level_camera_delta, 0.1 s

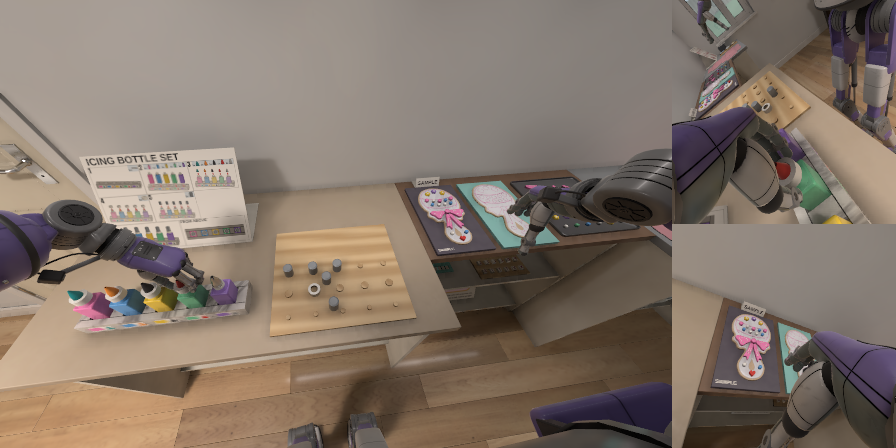R 394 367 312, 0 100 0, 34 0 94, 96, tips 15 -12 123, 21 106 124, 4 106 125, -13 107 122. L -360 488 241, -1 100 0, -100 -1 0, 37, tips 16 -20 124, 24 -72 125, 6 -73 125, -10 -42 58. Base. Camera 1429, 0 75 66, 100 0 0

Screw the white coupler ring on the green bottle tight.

R500500500t500500500 L499499499501447499502t500501500i500499500m500500500r500501507 B500500500
